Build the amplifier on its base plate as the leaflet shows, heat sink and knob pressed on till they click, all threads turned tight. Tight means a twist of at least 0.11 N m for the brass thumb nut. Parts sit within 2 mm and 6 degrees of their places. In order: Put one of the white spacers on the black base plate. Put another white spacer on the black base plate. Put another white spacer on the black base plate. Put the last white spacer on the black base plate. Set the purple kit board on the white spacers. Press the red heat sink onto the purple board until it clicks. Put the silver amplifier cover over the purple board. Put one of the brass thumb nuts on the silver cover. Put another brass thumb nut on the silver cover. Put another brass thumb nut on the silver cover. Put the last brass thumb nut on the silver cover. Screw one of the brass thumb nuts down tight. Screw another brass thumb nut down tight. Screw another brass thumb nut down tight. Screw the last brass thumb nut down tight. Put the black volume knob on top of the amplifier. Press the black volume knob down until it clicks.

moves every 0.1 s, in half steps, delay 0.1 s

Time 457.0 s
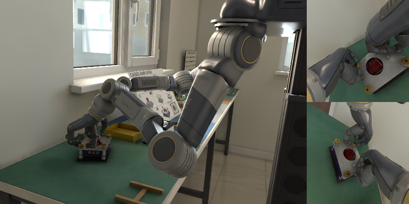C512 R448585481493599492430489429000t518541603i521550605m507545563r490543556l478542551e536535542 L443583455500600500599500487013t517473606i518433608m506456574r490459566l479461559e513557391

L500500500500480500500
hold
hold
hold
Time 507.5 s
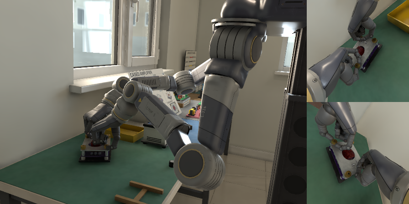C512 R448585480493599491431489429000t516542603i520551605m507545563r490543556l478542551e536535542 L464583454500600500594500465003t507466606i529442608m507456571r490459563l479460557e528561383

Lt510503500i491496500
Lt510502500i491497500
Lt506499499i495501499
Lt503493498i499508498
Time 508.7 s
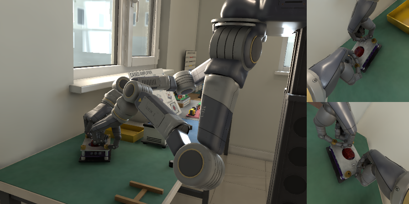C512 R448585480493599491431489429000t516542603i520551605m507545563r490543556l478542551e536535542 L464583455500600500594500465001t515465606i522443608m507456571r490459563l479460557e527561384

Lt500487495
hold
Lt498499500i503500500
Lt497501500i504498501
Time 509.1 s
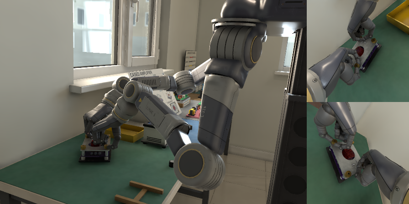C512 R448585480493599491431489429000t516542603i520551605m507545563r490543556l478542551e536535542 L464583455500600500594500465000t511464607i525445607m507456571r490459563l479460557e528561384

Lt496502500i504496501
Lt498502499i502496500
Lt503502499i497495499
Lt508503500i492496500
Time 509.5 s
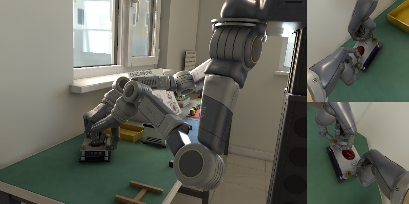C512 R448585480493599492431489429000t516542603i520551605m507545563r490543556l478542551e536535542 L464583454500600500594500465004t508467606i529441608m507456571r490459563l479460557e528561383

Lt510502500i490497500
Lt508500500i493499501
Lt504495498i497506498
Lt502490496i501511496
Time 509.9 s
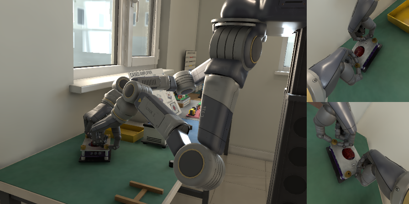C512 R448585480493599492431489429000t516542603i520551605m507545563r490543556l478542551e536535542 L464583454500600500594500465008t518469606i519437608m507456571r490459563l479460557e528561383

Lt501488495i502513495
Lt498489496i502512495
hold
Lt498489495
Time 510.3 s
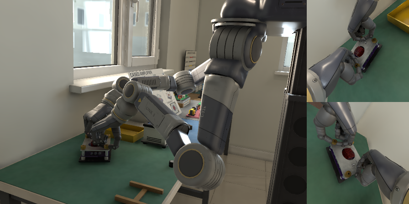C512 R448585480493599491431489429000t516542603i520551605m507545563r490543556l478542551e536535542 L464583454500600500594500465003t517466606i518442608m507456571r490459563l479460557e527561384

Lt499488494i503511494
Li503512494
Lt499487495
Lt500487495
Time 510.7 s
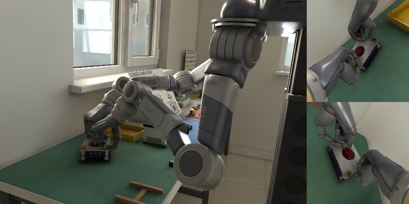C512 R448585480493599491431489429000t516542603i520551605m507545563r490543556l478542551e536535542 L464583454500600500594500465001t513465606i523443608m507456571r490459563l479460557e528561384

Lt501487495i498511495
Lt503487495
Lt497500500i503499500
Lt496502500i503496500
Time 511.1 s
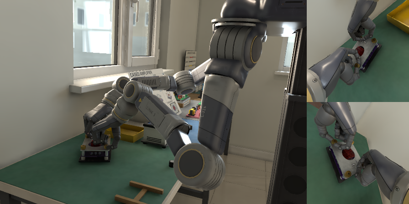C512 R448585480493599492431489429000t516542603i520551605m507545563r490543556l478542551e536535542 L464583454500600500594500465000t510464607i526445608m507456571r490459563l479460557e528561384

Li503495500
Lt502502499i500495500
Lt507503499i494495500
Lt511503500i491496500
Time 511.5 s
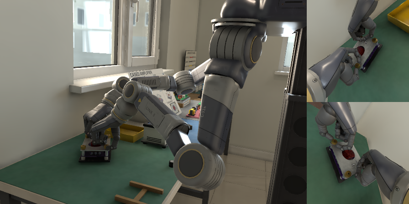C512 R448585480493599492431489429000t516542603i520551605m507545563r490543556l478542551e536535542 L464583454500600500594500465005t510467606i526439608m507456571r490459563l479460557e527561383

Lt509502500i491498500
Lt505498499i495503499
Lt502492497i500510497
Lt501488496i502513496
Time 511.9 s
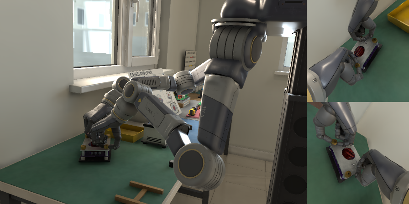C512 R448585480493599492431489429000t516542603i520551605m507545563r490543556l478542551e536535542 L464583454500600500594500465005t519467605i518440607m507456571r490459563l479460557e528561383

Lt498489496i502512495
Lt498489496
Li502511495
Lt499489495i503511495
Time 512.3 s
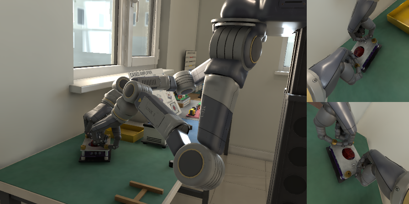C512 R448585480493599491431489429000t516542603i520551605m507545563r490543556l478542551e536535542 L464583455500600500594500465003t517466606i518442608m507456571r490459563l479460557e527561384

Lt499488495
Lt499488494i502512494
Lt499487495
Li497510495
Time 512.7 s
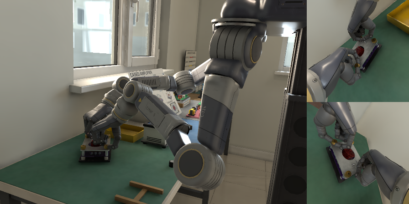C512 R448585480493599491431489429000t516542603i520551605m507545563r490543556l478542551e536535542 L464583454500600500594500465000t513465606i525445607m507456571r490459563l479460557e527561384

Lt502487495
Lt498500500i501499501
Lt497502500i505497500
Lt497502499i505496500
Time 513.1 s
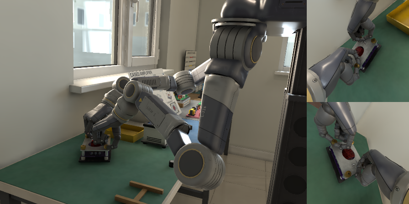C512 R448585480493599491431489429000t516542603i520551605m507545563r490543556l478542551e536535542 L464583455500600500594500465000t509465607i526444608m507456571r490459563l479460557e528561384

Lt500502499i502496500
Lt505503500i496496500
Lt510503500i492496500
Lt510502500i490497500
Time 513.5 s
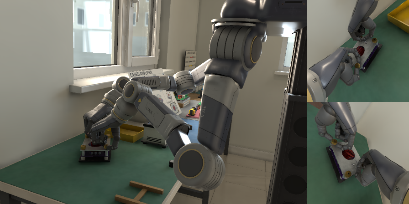C512 R448585480493599492431489429000t516542603i520551605m507545563r490543556l478542551e536535542 L464583454500600500594500465005t511468606i526440608m507456571r490459563l479460557e527561383

Lt507499500i494500500
Lt503494498i498507498
Lt501489496i502512496
Lt500488495i502513495
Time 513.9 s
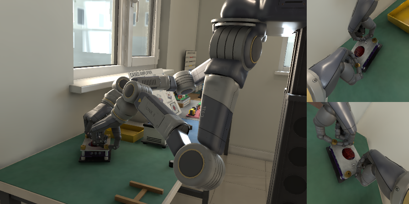C512 R448585480493599491431489429000t516542603i520551605m507545563r490543556l478542551e536535542 L464583454500600500594500465004t519467606i519441608m507456571r490459563l479460557e528561383

Lt498489496
hold
Lt498489495i503511494
Lt498488494
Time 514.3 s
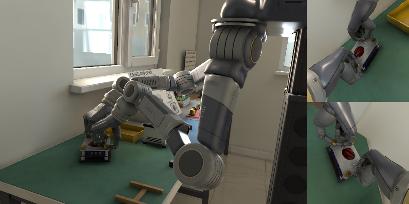C512 R448585480493599491431489429000t516542603i520551605m507545563r490543556l478542551e536535542 L464583455500600500594500465002t517466607i519442608m507456571r490459563l479460557e527561384

hold
Lt499488495i499511495
Lt501487495
Lt501487495
